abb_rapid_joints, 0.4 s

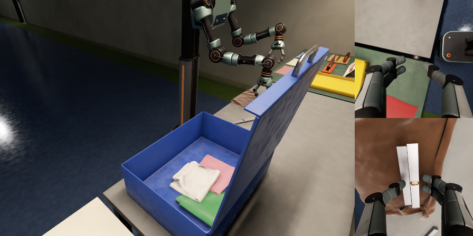R joints 22 0 74 0 -94 14, 544 -243 854, 2 -1 -100, 97 -24 2, 34, tips 0 -26 146, 12 25 147, -12 25 146. L joints 19 8 98 31 -107 8, 528 191 978, 12 -38 -92, -99 1 -14, 34, tips 0 26 145, 12 -25 146, -12 -25 147. Torso joints 824. Base. Camera 700 -1547 1458, -44 72 -54, 86 52 0
T_ROB_R: MoveAbsJ [22.2,0.4,73.5,-0.1,-94.3,13.8], vmax, fine, tool0;
T_ROB_R: g_MoveTo 33.7;
T_ROB_R: Set_thumb [0.0,-26.1,145.5];
T_ROB_R: Set_index [11.5,25.0,146.8];
T_ROB_R: Set_middle [-11.5,24.6,146.4];
T_ROB_L: MoveAbsJ [18.6,7.7,97.7,31.0,-106.6,7.7], vmax, fine, tool0;
T_ROB_L: g_MoveTo 34.0;
T_ROB_L: Set_thumb [0.0,26.2,145.2];
T_ROB_L: Set_index [11.5,-25.0,146.5];
T_ROB_L: Set_middle [-11.5,-24.8,146.5];
Set_torso [823.6];
Set_base [0.0,0.0,0.0];

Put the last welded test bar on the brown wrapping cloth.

T_ROB_R: MoveAbsJ [21.6,0.4,77.8,-0.3,-97.4,13.8], vmax, fine, tool0;
T_ROB_R: g_MoveTo 34.2;
T_ROB_R: Set_thumb [0.0,-26.4,145.4];
T_ROB_R: Set_index [11.5,24.4,146.7];
T_ROB_L: MoveAbsJ [18.6,7.7,97.8,31.1,-106.6,7.7], vmax, fine, tool0;
T_ROB_L: g_MoveTo 34.2;
T_ROB_L: Set_thumb [0.0,26.7,145.2];
T_ROB_L: Set_index [11.5,-25.1,146.4];
T_ROB_L: Set_middle [-11.5,-24.2,146.4];
